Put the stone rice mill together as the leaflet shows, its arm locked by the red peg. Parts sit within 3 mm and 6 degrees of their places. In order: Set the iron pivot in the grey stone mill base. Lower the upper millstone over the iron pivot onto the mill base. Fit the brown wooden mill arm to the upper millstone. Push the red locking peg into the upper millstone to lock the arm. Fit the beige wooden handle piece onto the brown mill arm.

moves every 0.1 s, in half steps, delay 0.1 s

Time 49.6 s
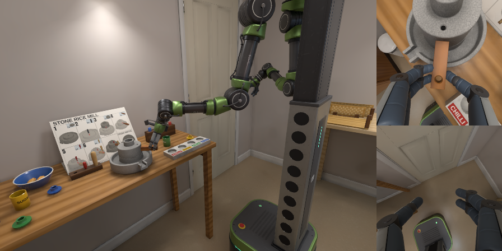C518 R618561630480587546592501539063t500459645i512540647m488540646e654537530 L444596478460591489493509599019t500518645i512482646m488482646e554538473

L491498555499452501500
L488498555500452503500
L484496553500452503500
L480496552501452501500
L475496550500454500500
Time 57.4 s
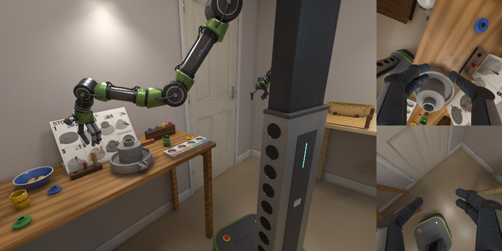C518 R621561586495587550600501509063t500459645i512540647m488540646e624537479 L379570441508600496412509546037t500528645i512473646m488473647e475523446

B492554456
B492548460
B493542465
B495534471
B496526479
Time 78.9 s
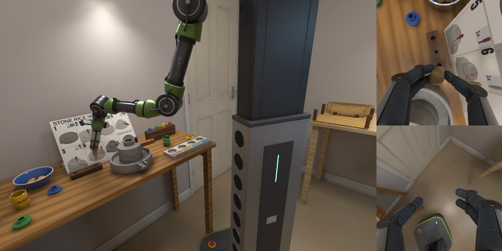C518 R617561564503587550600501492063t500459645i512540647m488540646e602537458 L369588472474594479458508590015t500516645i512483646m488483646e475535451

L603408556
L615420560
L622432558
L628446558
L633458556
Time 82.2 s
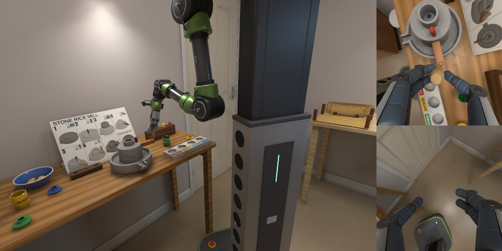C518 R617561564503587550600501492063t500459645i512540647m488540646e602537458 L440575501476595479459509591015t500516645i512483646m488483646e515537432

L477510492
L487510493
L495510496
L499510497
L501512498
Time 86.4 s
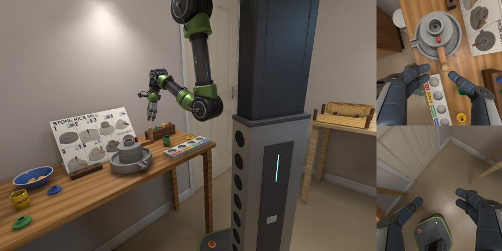C518 R617561564503587550600501492063t500459645i512540647m488540646e602537458 L441559497479596480459510591035t500527645i512474646m488474647e515538434

hold
hold
hold
hold
hold
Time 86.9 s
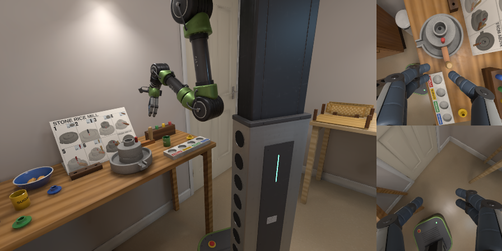C518 R617561564503587550600501492063t500459645i512540647m488540646e602537458 L442556495479596480459510591035t500527645i512474646m488474647e515538434

hold
hold
hold
hold
hold
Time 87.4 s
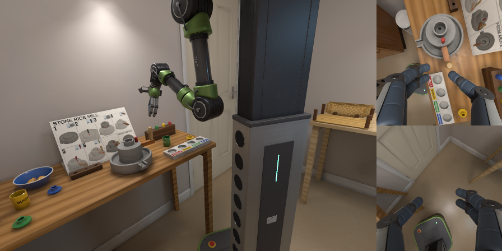C518 R617561564503587550600501492063t500459645i512540647m488540646e602537458 L442556495479596480459510591035t500527645i512474646m488474647e515538434

hold
hold
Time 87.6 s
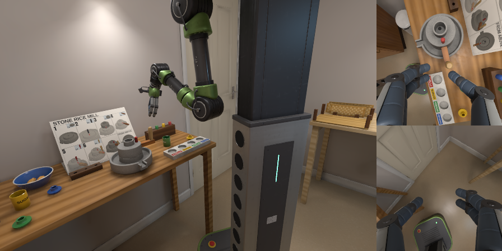C518 R617561564503587550600501492063t500459645i512540647m488540646e602537458 L442556495479596480459510591035t500527645i512474646m488474647e515538434

L501498498
done
